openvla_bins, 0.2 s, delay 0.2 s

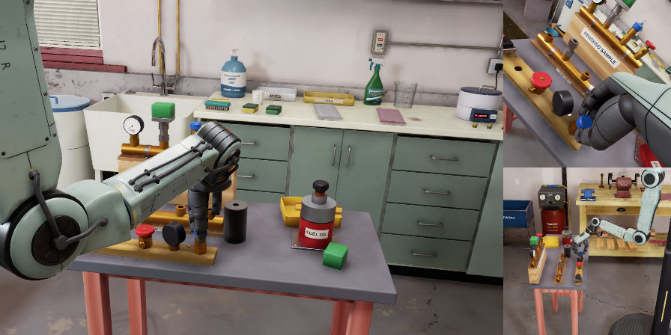R -114 133 953, -6 94 35, -16 -35 92, 26, tips 19 30 149, 31 72 150, 8 76 150, -13 49 79. Base. Camera 530, 5 -94 -34

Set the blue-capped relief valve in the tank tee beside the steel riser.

128 119 124 128 128 128 13 129 131 127 128 126 127 128 126 127 128 128 127 128 128 128
